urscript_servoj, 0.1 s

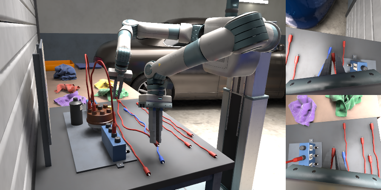R joints 97 32 -115 103 80 -83 -6, 612 -236 91, 7 -31 -95, -97 18 -14, 14. L joints 97 37 -119 105 73 -80 -3, 618 297 74, 13 34 -93, 95 22 22, 14. Torso joints 741. Base. Camera 964 982 471, -38 -88 -28, -92 39 2
servoj([1.6849, 0.5509, -2.0090, 1.7956, 1.4023, -1.4516, -0.0994]) # right
rq_move(227) # right
servoj([1.6888, 0.6454, -2.0788, 1.8319, 1.2815, -1.4046, -0.0566]) # left
rq_move(227) # left
set_torso([0.741])
set_base([0.000, 0.000, 0.0000])

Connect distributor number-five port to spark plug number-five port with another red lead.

servoj([1.7295, 0.6363, -1.9633, 1.8764, 1.4066, -1.3688, 0.0003]) # right
rq_move(255) # right
servoj([1.7237, 0.7382, -2.0409, 1.9363, 1.2450, -1.3410, 0.1229]) # left
rq_move(255) # left
set_torso([0.739])
set_base([0.000, 0.000, 0.0003])
